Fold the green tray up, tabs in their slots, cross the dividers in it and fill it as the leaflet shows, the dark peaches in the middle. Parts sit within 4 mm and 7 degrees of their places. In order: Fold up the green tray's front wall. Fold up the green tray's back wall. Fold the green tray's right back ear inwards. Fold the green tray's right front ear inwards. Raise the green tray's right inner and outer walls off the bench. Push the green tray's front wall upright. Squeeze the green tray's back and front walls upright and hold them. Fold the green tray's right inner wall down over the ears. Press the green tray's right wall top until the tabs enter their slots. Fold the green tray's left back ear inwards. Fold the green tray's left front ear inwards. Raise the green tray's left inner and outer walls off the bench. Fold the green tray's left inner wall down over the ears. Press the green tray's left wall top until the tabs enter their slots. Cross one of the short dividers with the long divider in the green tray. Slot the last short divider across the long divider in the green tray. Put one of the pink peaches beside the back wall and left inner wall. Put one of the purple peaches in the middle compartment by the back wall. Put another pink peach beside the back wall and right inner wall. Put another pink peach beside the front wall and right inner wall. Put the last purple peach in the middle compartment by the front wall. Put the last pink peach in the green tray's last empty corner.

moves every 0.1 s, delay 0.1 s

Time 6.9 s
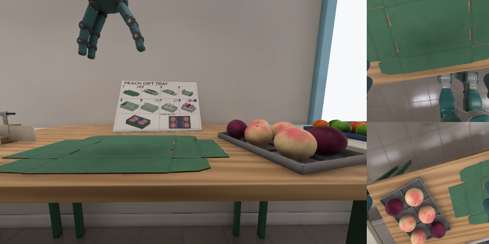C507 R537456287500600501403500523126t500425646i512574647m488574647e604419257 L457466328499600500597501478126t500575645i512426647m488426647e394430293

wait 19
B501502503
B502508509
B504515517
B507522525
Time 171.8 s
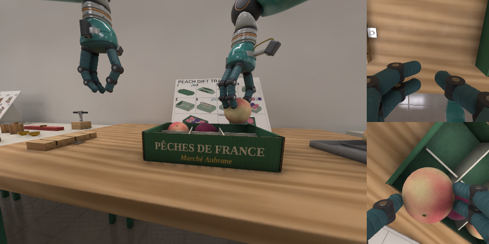C507 R535499334496600497417495444055t500463645i512536647m488536647e591438281 L448487332500600500598500478015t500517646i512484647m488485647e385448295

R501520500
R501521500
R501521501e500507503
R500517501
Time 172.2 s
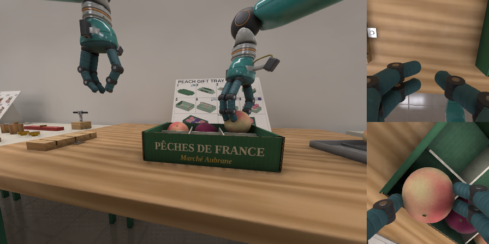C507 R536507334496600497417495444055t500463645i512536647m488536647e592442283 L447487332500600500598500478015t500517646i512484647m488485647e385448295

R500512500t500507499i500494499m500494499
R500506499t500502500i500498500m500498500
Rt500499500i500501500m500501500
R500499500t500498500i500502500m500502500
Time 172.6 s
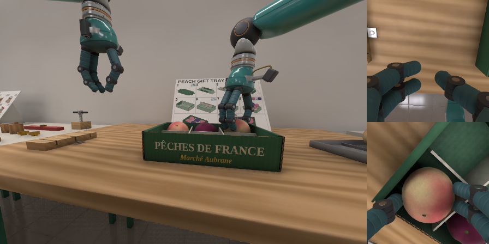C507 R535512334496600497417495444056t500463646i512536647m488536647e592444283 L447487332500600500598500478015t500517646i512484647m488485647e385448295

hold
Ri500502500
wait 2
R500493500
R500485499t500496500i500504500m500504500
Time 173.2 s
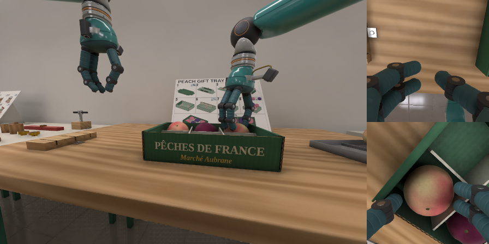C507 R536512334496600497417495444059t500461646i512537647m488538647e592444283 L448487332500600500598500478015t500517646i512484647m488485647e385448295

R504474499500502500500t500490500i500511500m500510500
R512466498500506500500t500490500i500510500m500510500e505483490
R530474496500514499500e517485483
R547487495501523499500e529492477
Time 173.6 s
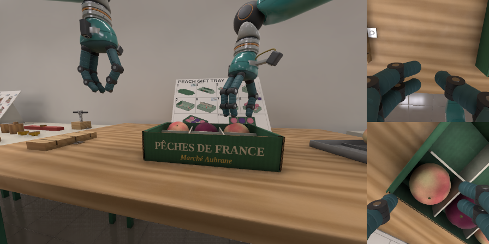C507 R540500334496600498414495450076t500453646i512546647m488546647e596438278 L448487332500600500598500478015t500517646i512484647m488485647e385448295

R556495495501527499500e534497473
R558496495501527499500e532498472
R557495495501527498500e528498472
R557496495501527498500e525500473
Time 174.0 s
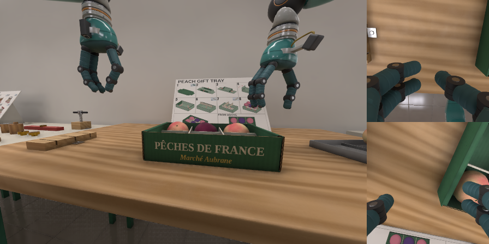C507 R561497332496600501402497483080t500451646i512548647m488548647e606437269 L448487332500600500598500478015t500517646i512484647m488485647e385448295

R557497495502527499500e523502474
R558498495502527499500e521503475
R558500495501527498500e517504479
R557503495501525498500e515506481
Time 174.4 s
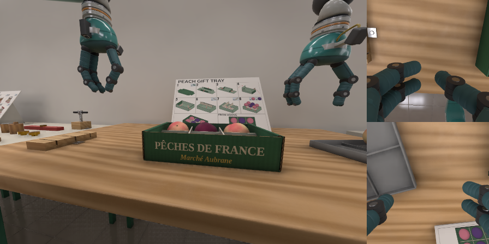C507 R590495330500600505404498529080t500451646i512548647m488548647e619438255 L448487332500600500598500478015t500517646i512484647m488485647e385448295

R558507495501521499500e513506483
R558510495501517499500
R557512496501516499500
R554513496501515499500
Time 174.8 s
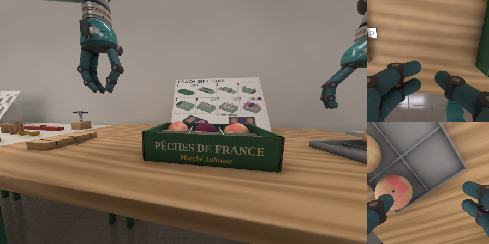C507 R613498328502600506416499555080t500451646i512548647m488548647e623440249 L447487332500600500598500478015t500517646i512484647m488485647e385448295

R533509497500509499500
hold
hold
hold
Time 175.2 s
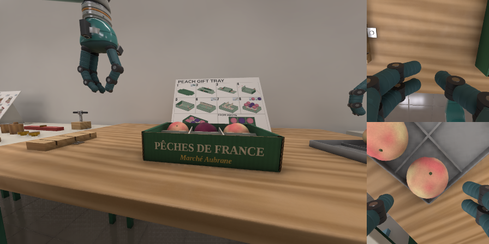C507 R628502326504600506425499566080t500451646i512548647m488548647e625444247 L447487332500600500598500478015t500517646i512484647m488485647e385448295

hold
R500500500
R500507499
R500520497
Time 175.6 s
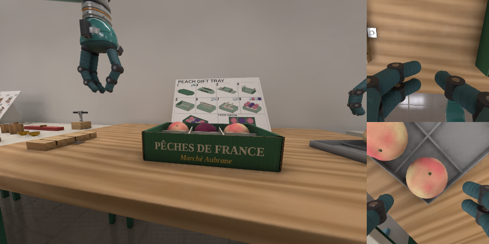C507 R627502326504600506425499566080t500451646i512548647m488548647e625443247 L448487332500600500598500478015t500517646i512484647m488485647e385448295

R501528496t500505500i500495500m500495500e503505497
R501528498
R500520500t500501500i500500499m500500499
R500509501t500504500i500498500m500498500
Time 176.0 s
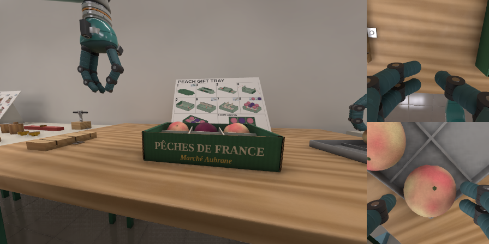C507 R628514325504600506425499566072t500455646i512544647m488544647e626446247 L448487332500600500598500478015t500517646i512484647m488485647e385448295

Rt500501500
R500500500t500501500i500497500m500497500
Rt500505500i500493500m500493500
Rt500507500i500493500m500493500
Rt500512500i500488500m500488500
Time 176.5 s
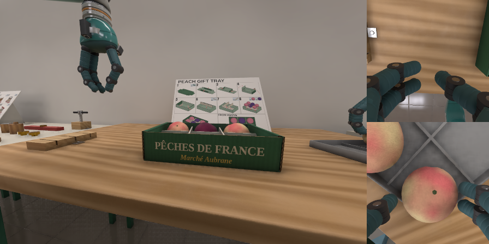C507 R628514326504600506425499566069t500456646i512542646m488542647e626446247 L448487332500600500598500478015t500517646i512484647m488485647e385448295

Rt500508500i500489500m500489500
Rt500503500i500498500m500498500
Rt500507498i500497499m500497499
Rt500511498i500495499m500496499
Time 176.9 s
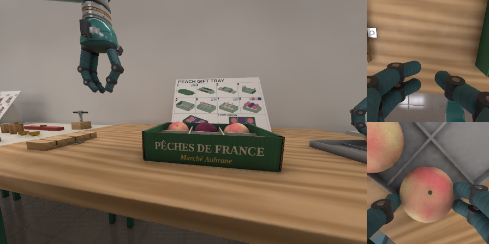C507 R628515325504600506425499566059t500460646i512537647m488536647e626446247 L448487332500600500598500478015t500517646i512484647m488485647e385448295

Rt500510498m500494499
Rt500511499i500491499m500491499
Ri500490499
Rm500491499
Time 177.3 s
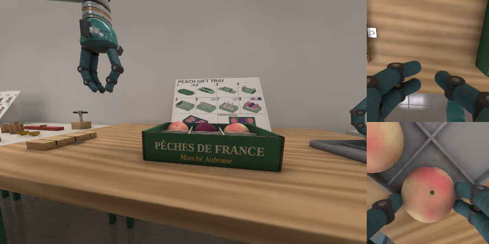C507 R628515325504600506425499566057t500463645i512537647m488537647e626447247 L448487332500600500598500478015t500517646i512484647m488485647e385448295

Rt500510498
hold
hold
R500494500
R500487500
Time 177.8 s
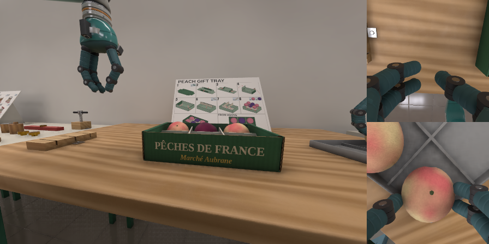C507 R628515325504600506425499566056t500463645i512536647m488536647e626447247 L448487332500600500598500478015t500517646i512484647m488485647e385448295

R500478500
R499470500
R494463499
R485461498500501500500e495485498
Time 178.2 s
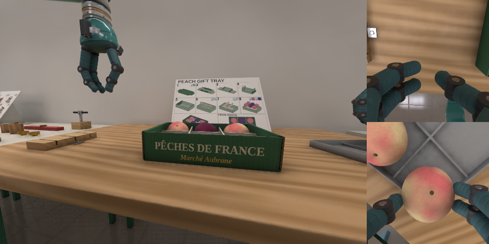C507 R628506326504600506425499566056t500463645i512536647m488536647e626444246 L448487332500600500598500478015t500517646i512484647m488485647e385448295

R469471496500502501500
R453485494499504501500
R443494492499505501500
R439496492500505502500e493490506
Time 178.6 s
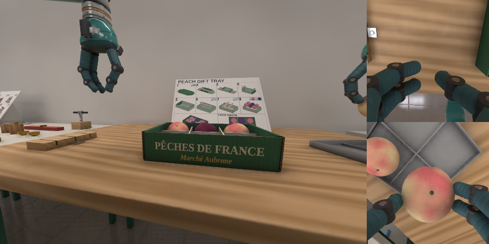C507 R615494324504600506427499569055t500463645i512536647m488536647e624439246 L448487332500600500598500478015t500517646i512484647m488485647e385448295

R438497492500505502500e491489508
R439497492499505502500e488490514
R439498492499505502500e486490516
R438498492499505502500e483488518
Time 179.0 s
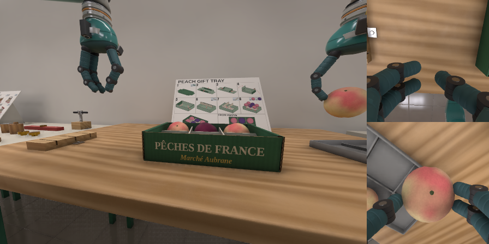C507 R587492320502600505433497574055t500463645i512536647m488536647e621435249 L448487332500600500598500478015t500517646i512484647m488485647e385448295

R438498492499505502500e480488520
R439498493500505502500e477487521
R439502492500505502500e475489522
R439505492500504502500e472490524
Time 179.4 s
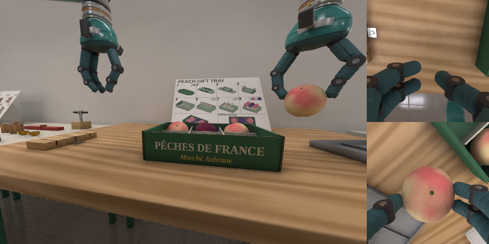C507 R560492317500600505439496579055t500463645i512536647m488536647e612430258 L448487332500600500598500478015t500517646i512484647m488485647e385448295

R440510492499504502500e468492526
R445512493500503502500e468495524
R467509496500502501500e480498514
Re493499504
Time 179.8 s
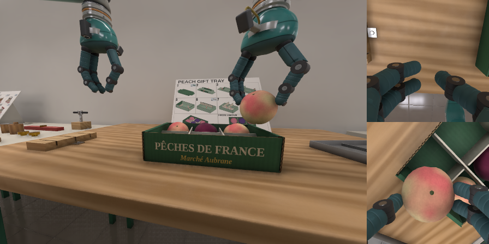C507 R534496313498600504444495582055t500463645i512536647m488536647e598426270 L448487332500600500598500478015t500517646i512484647m488485647e385448295

R501499500
hold
R500500500
R500506501
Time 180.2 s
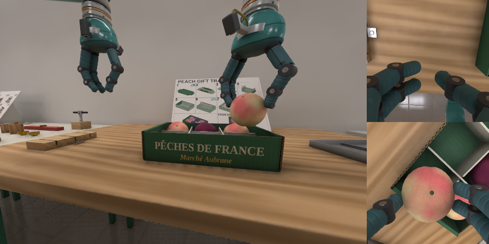C507 R531497313498600504444495583055t500463645i512536647m488535647e596426271 L448487332500600500598500478015t500517646i512484647m488485647e385448295

R500513502500499500500
R500518502
R500521501
R501522499
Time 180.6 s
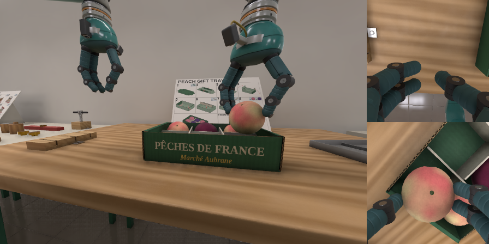C507 R531502313497600504444495582055t500463645i512536647m488535647e596428272 L448487332500600500598500478015t500517646i512484647m488485647e385448295

R501521499e500506504
R501517500e500504503
R500512500t500507499i500493499m500494499e499504503
R499506500t500502500i500498500m500498500
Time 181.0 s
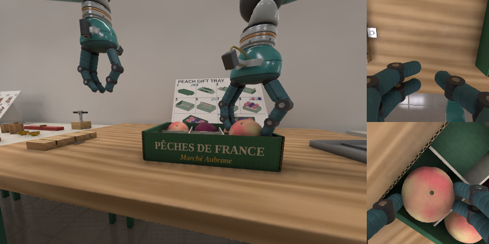C507 R531511313497600504443495582055t500463645i512536647m488535647e596431275 L447487332500600500598500478015t500517646i512484647m488485647e385448295

Rt500499500i500501500m500501500
Rt500498500i500502500m500502500
Rm500503500
hold
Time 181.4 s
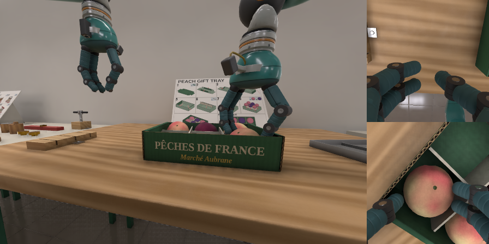C507 R531513313497600504443495582056t500463645i512536647m488536647e596432275 L447487332500600500598500478015t500517646i512484647m488485647e385448295

hold
hold
R500493500
R501485501t500496500i500504500m500504500
R506473499t500490500i500510500m500510500
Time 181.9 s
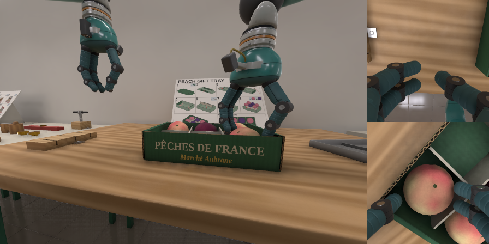C507 R531510313497600504443495582060t500461645i512538647m488538647e596431275 L448487332500600500598500478015t500517646i512484647m488485647e385448295

R514465495500499500500i500510500
R533474489499497500500e527492473
R552487482499495499500e539500464
R560494479499495499500e544508458
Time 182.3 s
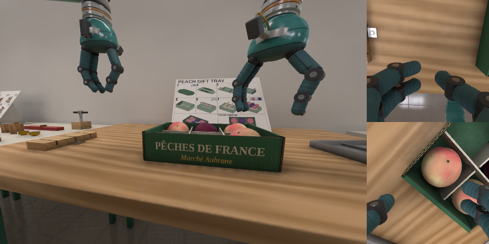C507 R545499309498600504440495580079t500452645i512547647m488547647e607429262 L448487332500600500598500478015t500517646i512484647m488485647e385448295

R561496478499495499500e541513455
R561496479499495499500e537515453
R561495479499495499500e532517452
R561496479499495499500e528522453
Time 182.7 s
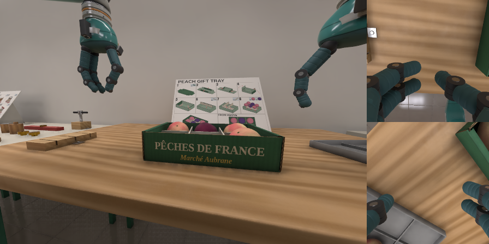C507 R573496299498600503434497575079t500451645i512548647m488547647e624435241 L448487332500600500598500478015t500517646i512484647m488485647e385448295

R561497479498495499500
R562499479498495499500
R560502479499495499500
R559506479500496499500
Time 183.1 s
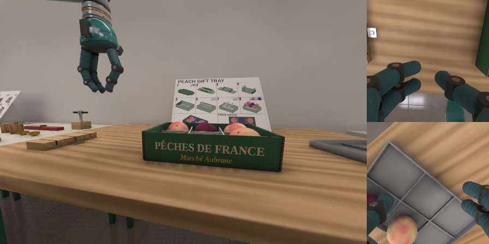C507 R597496291498600501429498571079t500451645i512548647m488547647e631443226 L447487332500600500598500478015t500517646i512484647m488485647e385448295

R560510479499497499500
R560513480499497499500
R555514481500497499500
R533509488
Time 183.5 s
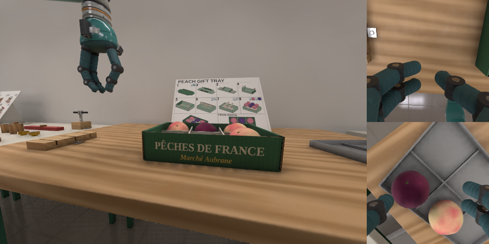C507 R623500282499600500426499567079t500451645i512548647m488548647e634451209 L448487332500600500598500478015t500517646i512484647m488485647e385448295

R511503496
hold
hold
hold
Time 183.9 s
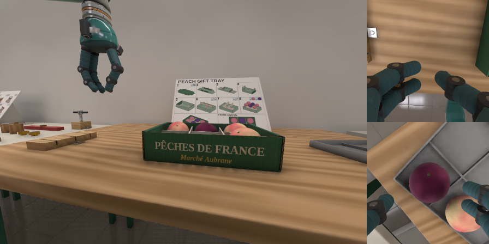C507 R629502280499600500425499566079t500451645i512548647m488548647e634452204 L447487332500600500598500478015t500517646i512484647m488485647e385448295

hold
R500513502
R501527503t500505500i500496500m500496500
R501531502
R501526500t500502500i500499500m500499500
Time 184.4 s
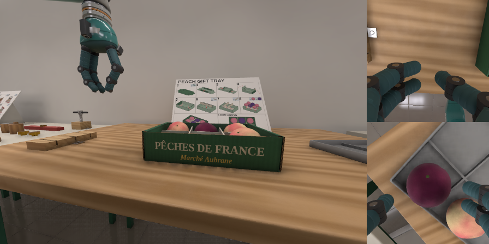C507 R629508280500600500425500566078t500452645i512547647m488547647e634452205 L448487332500600500598500478015t500517646i512484647m488485647e385448295

R500515499t500504500i500498500m500497500
Rt500501500i500499500m500499500
Rt500505500i500496500m500496500
Rt500503500i500497500
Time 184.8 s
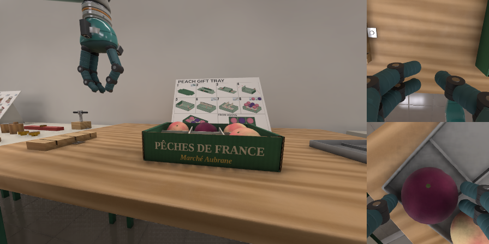C507 R629515280500600500425500566071t500456645i512544647m488544647e634452205 L448487332500600500598500478015t500517646i512484647m488485647e385448295

Rt500511500i500489500m500489500
R500500501t500512500i500488500m500488500
Rt500504500i500488500m500497500
Rt500503499i500499499
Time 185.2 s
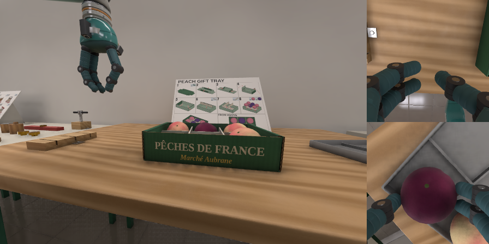C507 R629515281500600500425499566060t500461646i512538647m488538647e634452205 L448487332500600500598500478015t500517646i512484647m488485647e385448295

Rt500508498i500498499m500497499
Rt500512498i500496499m500494499
Ri500494499m500493499
R500500500t500511499i500491499m500491499
Rm500490499
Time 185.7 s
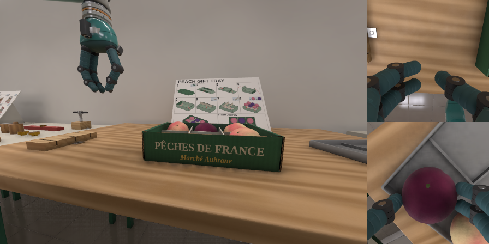C507 R629515280500600500425499566058t500463645i512539647m488539647e634452205 L448487332500600500598500478015t500517646i512484647m488485647e385448295

hold
Rt500510498i500491499
hold
R500498500
R500494500
R500487500
R500478500
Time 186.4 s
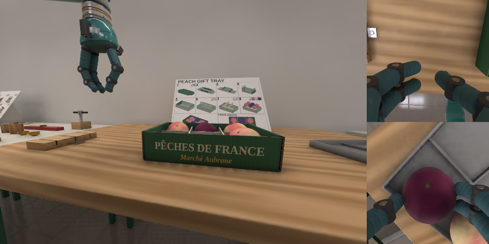C507 R629514280500600500425499566057t500464645i512538647m488538647e634452205 L448487332500600500598500478015t500517646i512484647m488485647e385448295

R499470500
R495463502
R487461504
R471472509500502500500
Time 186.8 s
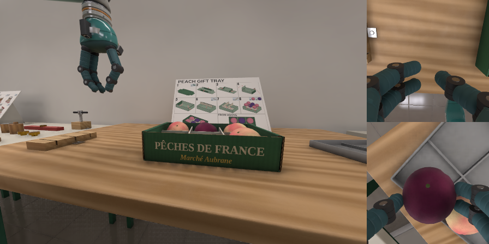C507 R628502281499600501425499566057t500464645i512538647m488538647e633451205 L448487332500600500598500478015t500517646i512484647m488485647e385448295

R455485514500503500500
R446494517500504500500
R443497518500504500500e496486532
R442498518500504501500e493482536
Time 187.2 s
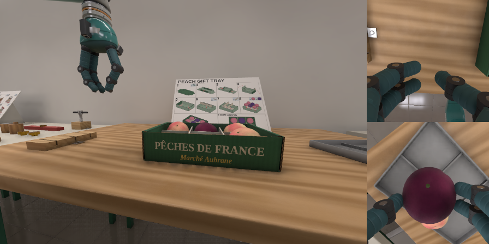C507 R610493286500600501428499569057t500464645i512538647m488538647e633448215 L448487332500600500598500478015t500517646i512484647m488485647e385448295

R442497518501504501500e489480538
R442499518501504501500
R442498518501504501500
R442498518500504501500
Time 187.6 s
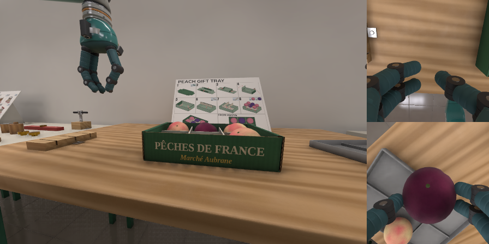C507 R584493294500600502432498573057t500464645i512538647m488538647e629440232 L447487332500600500598500478015t500517646i512484647m488485647e385448295

R441498518500504501500e473481545
R441498519501504501500e468481543
R442498519501503501500e465484541
R442499519501503501500e461487540
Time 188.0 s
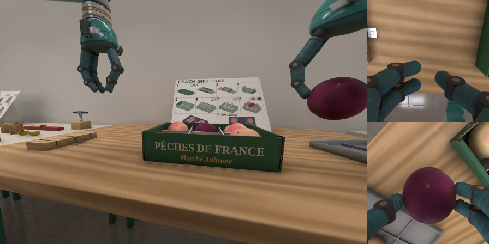C507 R558492302499600502437498577057t500464645i512538647m488538647e617431252 L448487332500600500598500478015t500517646i512484647m488485647e385448295

R442500519501504501500e459489537
R442503518501504501500e456493535
R442507518501503501500e454497533
R442510518501502501500e452500530
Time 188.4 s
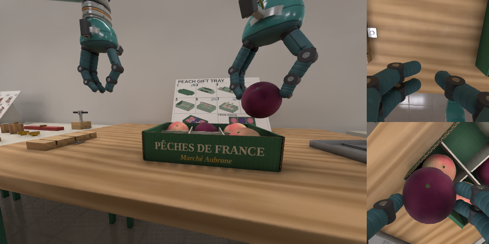C507 R532493311498600503441497581057t500464645i512538647m488538647e598427270 L448487332500600500598500478015t500517646i512484647m488485647e385448295

R447510517501502501500e454502525
R468507510
R491502503
R501499500
